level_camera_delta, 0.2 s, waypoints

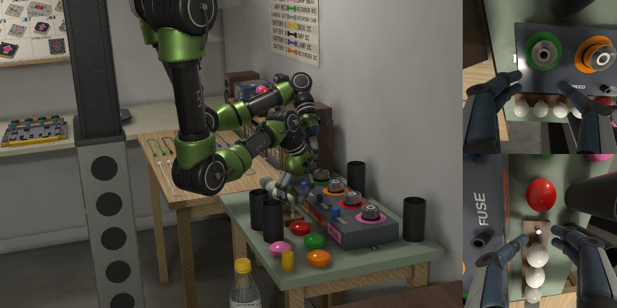R 141 639 1555, -16 98 -9, -87 -19 -46, 35, tips 0 -27 145, 12 25 146, -12 26 147. L 213 586 1759, 0 100 0, 24 0 -97, 57, tips 0 37 146, 12 -36 146, -12 -36 147. Base. Camera 713, -2 30 95, 100 6 0

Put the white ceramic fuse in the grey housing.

R499503502500497501499t500500500i500500500m500500500 L500500500500500500501t500500500i500500500m500500500 B500500500
